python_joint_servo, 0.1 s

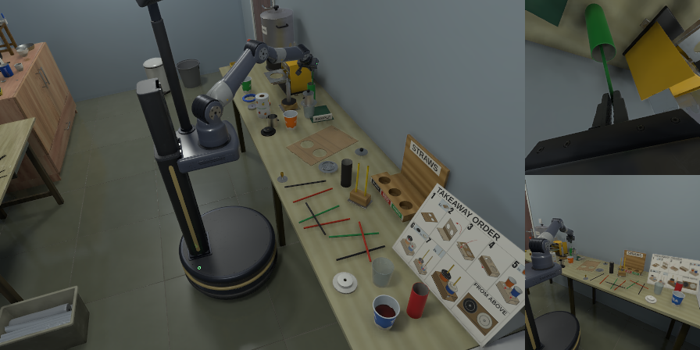R joints -29 70 35 24 36 -34, 726 439 1000, 44 53 -72, -75 66 2, 7. Torso joints 570. Base. Camera 14 -1531 1938, 13 76 -63, 96 -25 -11
arm.servo_j([-0.515, 1.222, 0.606, 0.424, 0.627, -0.592])
arm.gripper.move(0.007)
torso.move(0.570)
base.move(0.000, 0.000, 0.000)

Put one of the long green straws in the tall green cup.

arm.servo_j([-0.514, 1.254, 0.617, 0.450, 0.588, -0.624])
arm.gripper.move(0.008)
